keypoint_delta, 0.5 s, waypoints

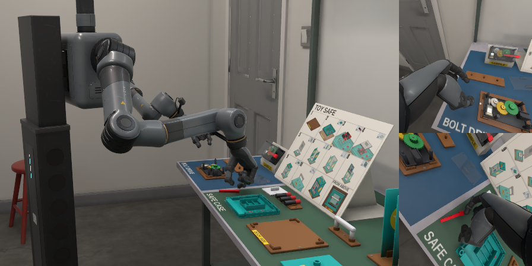R 116 483 1392, -27 92 -29, 76 39 51, 14, tips 17 27 108, 26 69 111, 6 44 75, -13 40 66. L 14 421 1732, 38 82 -42, -67 -7 -74, 21, tips 17 -20 124, 26 -72 125, 6 -44 74, -13 -40 66. Base. Camera 508, 0 21 98, 100 0 0

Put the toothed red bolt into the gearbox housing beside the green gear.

R484492485570530547545508564t500500500i500496498m500500500r500500500 L500500500497500497503500503t500500500i500500500m500500499r500499499 B500500500
